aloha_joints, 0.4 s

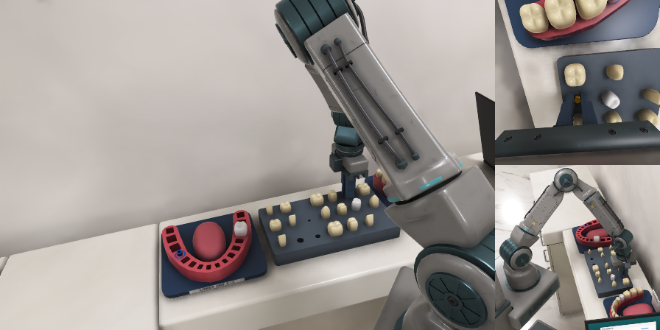R joints 18 44 -41 112 45 40 46, 365 -362 52, 1 -1 -100, -73 68 -1, 11. Torso joints 532. Base. Camera 78 379 627, 54 -66 -52, -81 -58 -11
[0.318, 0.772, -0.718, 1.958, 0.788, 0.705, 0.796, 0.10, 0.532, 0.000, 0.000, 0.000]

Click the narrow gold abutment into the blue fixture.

[0.255, 0.700, -0.784, 1.961, 0.716, 0.768, 0.822, 0.00, 0.531, 0.000, 0.000, 0.000]
